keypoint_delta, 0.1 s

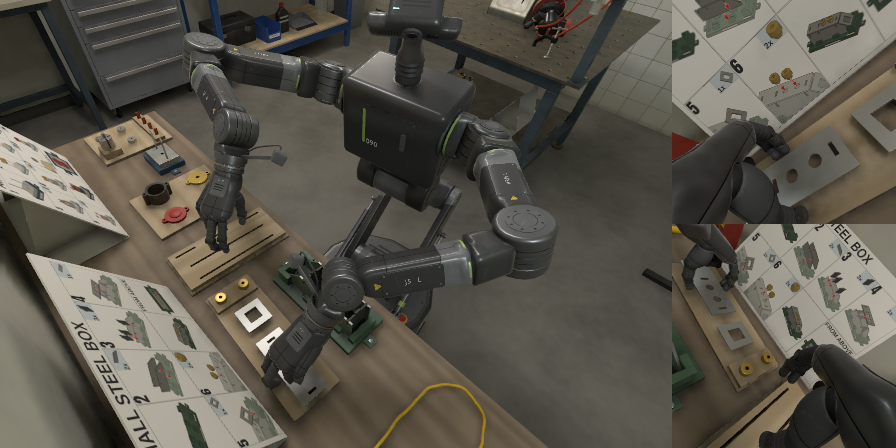R -198 632 528, 1 100 -1, -35 0 -94, 67, tips 15 6 124, 24 88 125, 7 87 126, -10 40 66, -21 39 60. L -55 722 281, 0 100 0, 75 0 66, 64, tips 15 -7 124, 24 -86 125, 6 -87 125, -10 -40 66, -21 -39 59. Base. Camera 1598, 3 75 67, 100 -4 0

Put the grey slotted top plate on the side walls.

R500500500498500496501500505t500500500i500500500m500500500l500500500 L500501500494499494507499506t500495500i500505500m500505500r500500500l500500500 B500500500
